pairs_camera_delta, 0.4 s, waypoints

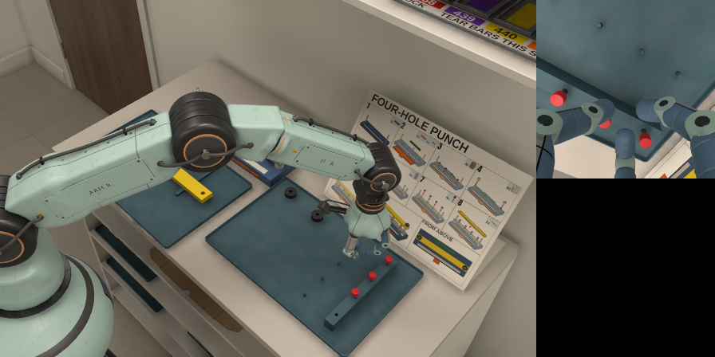R 203 155 1258, -1 69 72, 69 -52 50, 22, tips 0 -19 146, 16 10 146, -17 9 147. Base. Camera 1125, 0 -69 -73

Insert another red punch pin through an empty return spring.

position x=+26 y=+38 z=-11 rotation rx=-0.2 ry=+0.2 rz=-0.2 grip=+1 thumb thumb_x=+0 thumb_y=+0 thumb_z=+0 index index_x=+0 index_y=-1 index_z=+0 middle middle_x=+0 middle_y=+0 middle_z=+0
